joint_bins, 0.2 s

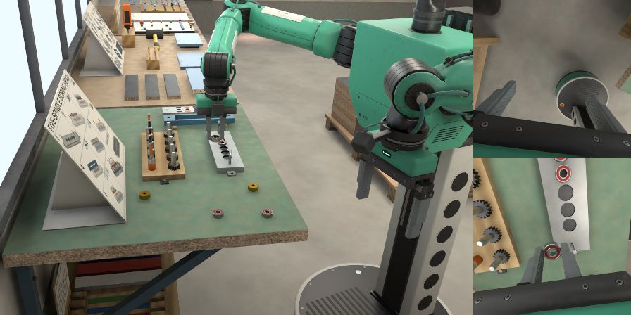R joints 103 53 -109 114 -87 79 -16, 526 -253 102, 0 0 -100, -97 24 0, 27. L joints -26 119 29 107 115 -83 29, 509 431 258, 0 0 -100, 0 -100 0, 110. Torso joints 620. Base. Camera 1015 911 675, -39 -80 -46, -91 42 4

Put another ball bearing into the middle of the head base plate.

134 152 121 145 124 129 122 3 128 128 128 128 128 128 128 255 127 128 128 128
